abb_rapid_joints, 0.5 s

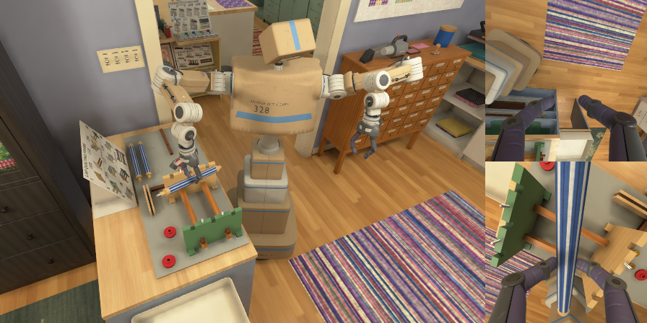R joints 124 39 -125 89 -75 26 -93, 437 -347 259, 2 5 -100, -65 -76 -5, 20, tips 0 -18 145, 0 19 146. L joints 149 57 -122 132 -81 24 17, 320 352 319, 17 0 -99, 79 60 14, 34, tips 0 26 146, 0 -25 147. Torso joints 514. Base. Camera 1233 -165 1116, -73 2 -69, -1 100 3
T_ROB_R: MoveAbsJ [123.9,39.2,-124.5,88.8,-74.7,26.0,-93.4], vmax, fine, tool0;
T_ROB_R: g_MoveTo 20.4;
T_ROB_R: Set_thumb [0.0,-18.4,145.2];
T_ROB_R: Set_index [0.0,18.6,145.7];
T_ROB_L: MoveAbsJ [148.9,57.1,-122.4,132.0,-80.7,24.3,16.6], vmax, fine, tool0;
T_ROB_L: g_MoveTo 34.5;
T_ROB_L: Set_thumb [0.0,26.1,145.9];
T_ROB_L: Set_index [0.0,-25.0,146.6];
Set_torso [514.1];
Set_base [0.0,0.0,0.0];

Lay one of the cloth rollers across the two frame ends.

T_ROB_R: MoveAbsJ [122.6,31.1,-126.0,88.8,-74.3,30.0,-110.9], vmax, fine, tool0;
T_ROB_R: g_MoveTo 5.5;
T_ROB_R: Set_thumb [0.0,10.8,130.5];
T_ROB_R: Set_index [0.0,-22.0,121.1];
T_ROB_L: Set_index [0.0,-24.8,146.6];
